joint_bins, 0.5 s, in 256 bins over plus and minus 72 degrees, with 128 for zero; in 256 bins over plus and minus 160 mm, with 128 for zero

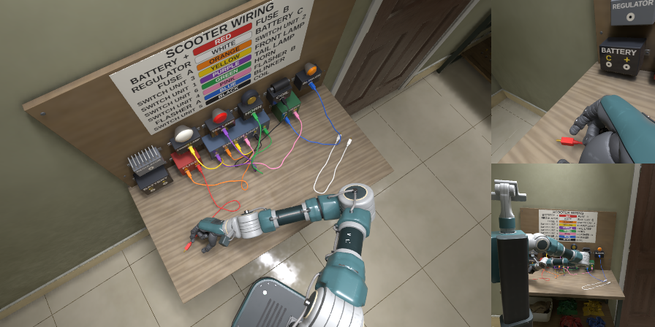R joints -1 65 -32 120 35 -23 81, 448 -153 78, 12 71 -69, 98 -19 -3, 22, tips 15 21 124, 15 72 125, 7 43 74, -10 40 66, -22 39 59. Torso joints 741. Base. Camera 264 -163 1127, 17 -29 -94, -87 -49 0

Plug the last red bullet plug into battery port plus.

172 131 81 107 207 146 50 58 128 128 128 128 128 128 128 128 128 128 128 128 128 128 128 128 128 128 128
